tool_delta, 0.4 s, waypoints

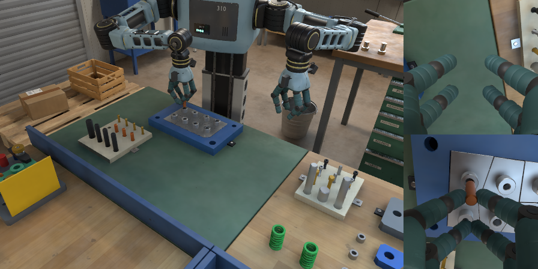R -69 594 1078, 0 100 0, 86 0 -50, 7, tips 19 -11 130, 19 12 131, -19 6 130, -19 -5 130. L 264 503 847, 0 100 0, 59 0 -81, 27, tips 18 21 131, 19 -22 131, -19 -21 131, -19 21 131. Base. Camera 1570, 0 57 82, 100 -1 0

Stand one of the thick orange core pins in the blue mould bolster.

R500499503500500500493t500508496i500487494m500489494r500511494 L500499500500500500501t500500500i500500500m500500500r500500500 B500500500
